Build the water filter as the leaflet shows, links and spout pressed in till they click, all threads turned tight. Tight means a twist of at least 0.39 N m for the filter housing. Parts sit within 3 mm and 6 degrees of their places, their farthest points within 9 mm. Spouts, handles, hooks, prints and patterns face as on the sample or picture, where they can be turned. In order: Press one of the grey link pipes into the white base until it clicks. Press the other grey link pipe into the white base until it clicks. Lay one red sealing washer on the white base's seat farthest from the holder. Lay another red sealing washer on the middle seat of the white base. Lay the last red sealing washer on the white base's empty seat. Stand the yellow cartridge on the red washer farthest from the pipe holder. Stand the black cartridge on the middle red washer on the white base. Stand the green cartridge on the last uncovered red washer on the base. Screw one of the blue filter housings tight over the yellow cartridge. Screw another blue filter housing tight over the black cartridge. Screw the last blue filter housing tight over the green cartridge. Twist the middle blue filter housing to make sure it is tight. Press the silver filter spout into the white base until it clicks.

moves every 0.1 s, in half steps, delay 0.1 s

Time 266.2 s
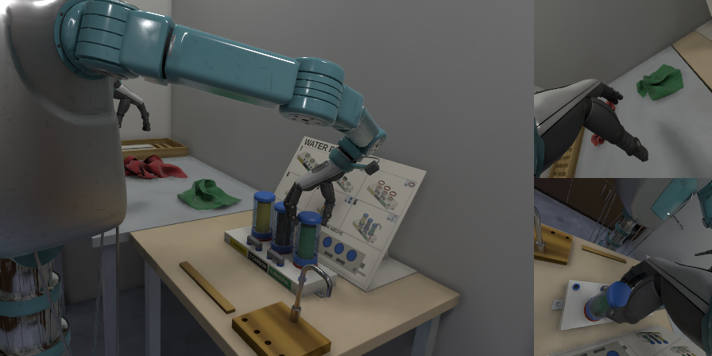C516 R530585465500600500400500509046t515515624i522576625m504576625e519511413 L402558559500600500445500416096t515512623i521394624m504394625e314511542

R501500502501610502500
R501500502501610502500
R501500502500600500500
R501500502500586500500
R501500502500576500500
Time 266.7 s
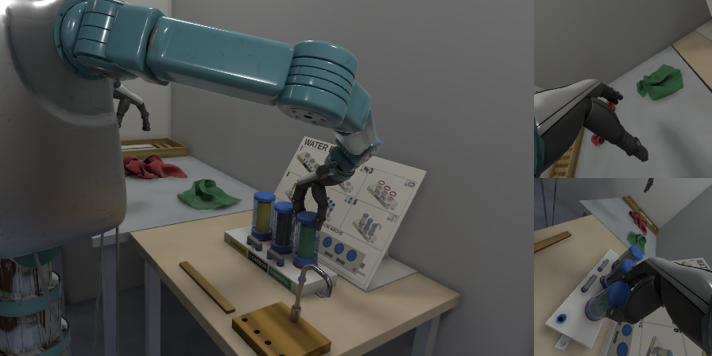C516 R530585466500600499453501588046t516515624i521577625m504576625e517507388 L401558559500600500445500416096t515512623i521394624m504394625e314511542

R501500502502568499500
R500500500502560499500
R500500500500556500500
R501500502500554503500
R500500500501556502500
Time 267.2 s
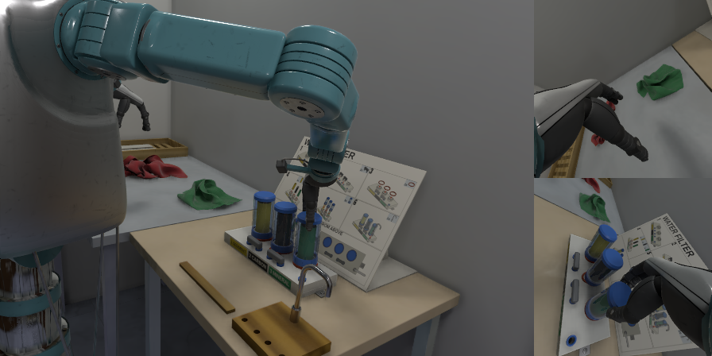C516 R530585466501600500511500599046t515515624i521577625m504576626e515504379 L401558560500600500445500416096t515512623i521394624m504394625e314511542

R500500500500562500500
R501500502500566500500
R501500502500570500500
R501500502500584500500e513512540
R503500500500602500500
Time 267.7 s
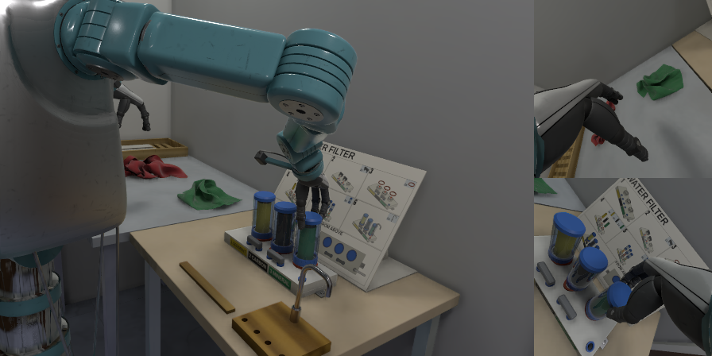C516 R530585466500600500563500578046t515515624i521577625m504576626e515505380 L402558559500600500445500416096t515512623i521394624m504394625e314511542

R503500500500610500500
R503500500498612501500
R503500500497614500500e511530597
R502500499497610500500
R502500499497594500500
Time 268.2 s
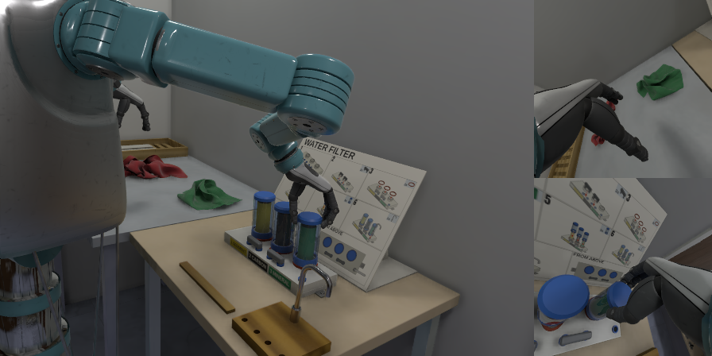C516 R531585466500600501600500492046t515515624i521576625m504576626e519512400 L401558559500600500445500416096t515512623i521394624m504394625e314511542

R500500500498574501500
R500500500498542501500
R500500500498516501500
hold
hold
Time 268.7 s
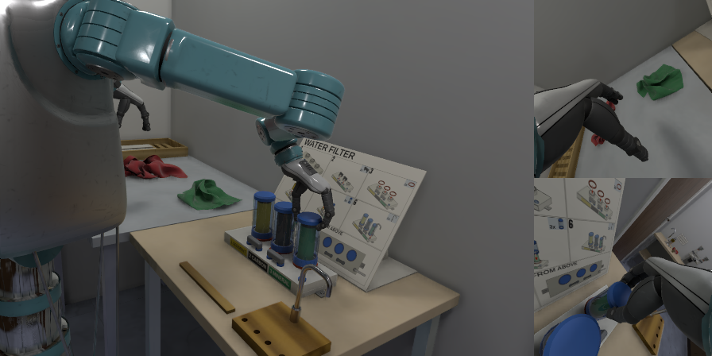C516 R531585466500600500581500442046t515515624i521576625m504576626e518517411 L402558559500600500445500416096t515512623i521394624m504394625e314511542

Rt501522496i499486497m501492498
Rt499500500i500499500m500499500
Rt500499500i500501500m500501500
Rt500499500i500502500m500502500
Rt500499500i500502500m500502500
Rt500498500i500502500m500502500
Rt501493500i500508500m500508500
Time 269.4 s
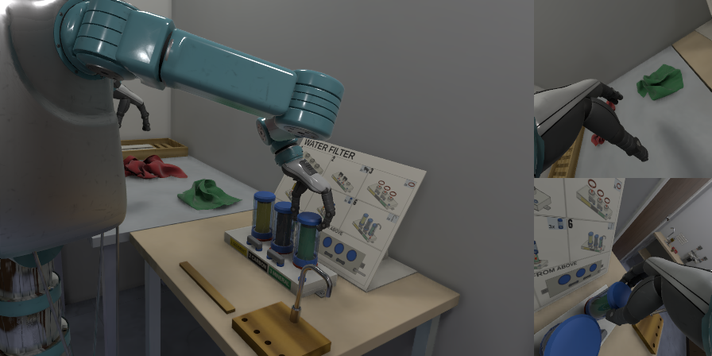C516 R531585466500600500581500441053t514512625i521580625m504579626e518517412 L401558560500600500445500416096t515512623i521394624m504394625e314511542

Rt501495500
Rt500498500i500504500m500504500
Ri500499500
R500500500500494500500t500501500
R500500500500482500500i500499500
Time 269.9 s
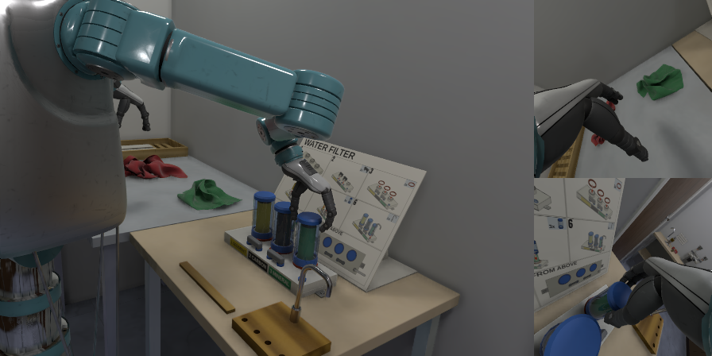C516 R531585466500600500581500442063t515507625i521586626m504585626e518517412 L401558560500600500445500416096t515512623i521394624m504394625e314511542

R500500500500456500500t500501500e504486472
R500500500500422500500
R500500500500398500500
R500500500500388500500
R498500501500388500500
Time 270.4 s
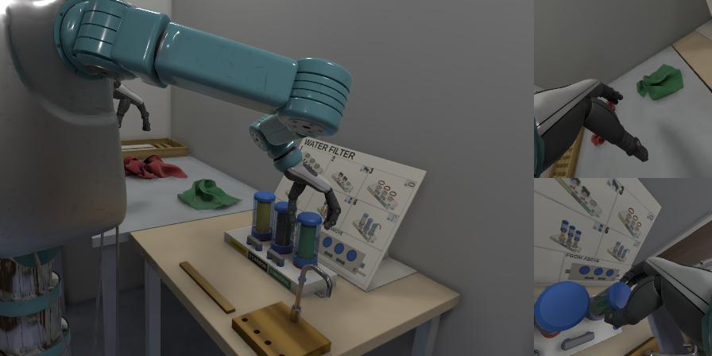C516 R531585466500600500600500501062t515508625i521585626m504585626e519513401 L401558560500600500445500416096t515512623i521394624m504394625e314511542

R497500500501388502500
R497500500501394502500
R499500498501406502500
R500500500501416502500
R502498499503428500500
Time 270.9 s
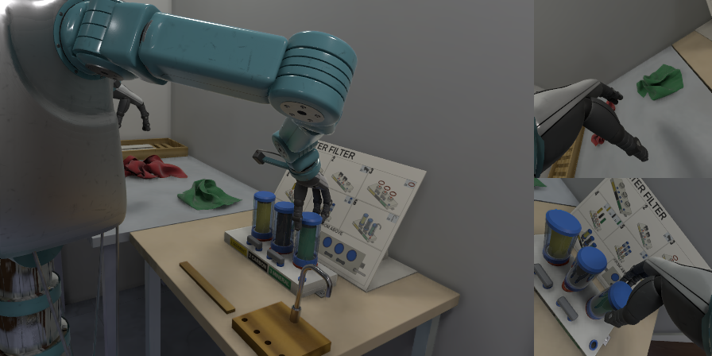C516 R530585466500600499557501582062t515508625i521585626m504585626e515506381 L401558559500600500445500416096t515512623i521394624m504394625e314511542

R503498500503440500500
R503498500500446500500
R500500500500446500500
R500500500500444500500e508496517
R500500500500442500500
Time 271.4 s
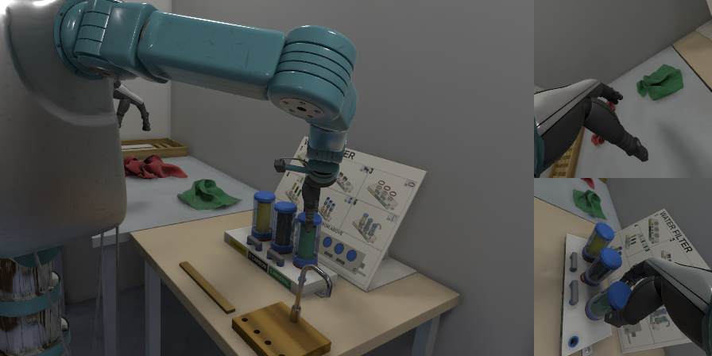C516 R530585466500600500507500600062t515508625i521585626m504585626e515504379 L401558560500600500445500416096t515512623i521394624m504394625e314511542

R498498501502442499500
R497502500500440500500
R497500500500424500500
R497500500500404500500
R500500500500390500500
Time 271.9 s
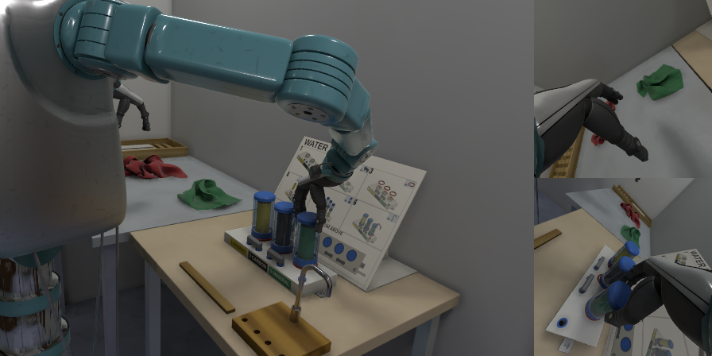C516 R530585465500600500448500585062t515508625i521585626m504585626e517506387 L401558559500600500445500416096t515512623i521394624m504394625e314511542

R500500500500388500500
R500500500500388500500
R502500499499386498500
R502500499498386497500e492504602
R502500499498388497500
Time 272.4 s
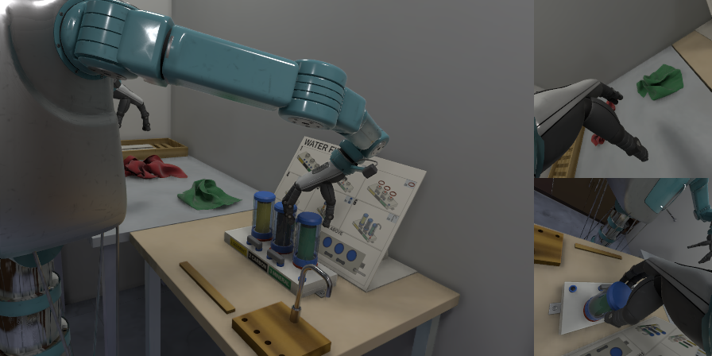C516 R530585465499600501400499499062t515508625i521585626m504585626e519513412 L402558560500600500445500416096t515512623i521394624m504394625e314511542

R502500499498388497500e489492571
R503502498498388497500
R504500499499400498500
R503500500499418498500
R503500500499448498500
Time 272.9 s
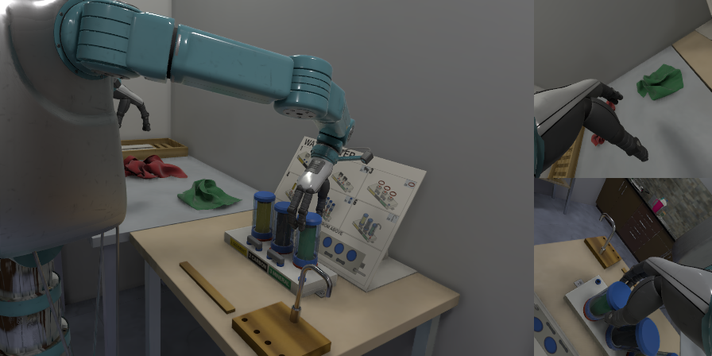C516 R530585465500600500444500417062t515508625i521585626m504585626e517511428 L401558560500600500445500416096t515512623i521394624m504394625e314511542

hold
R500500500500496500500
hold
Ri500499500m501498500
Rt500504500i500495500m501495500
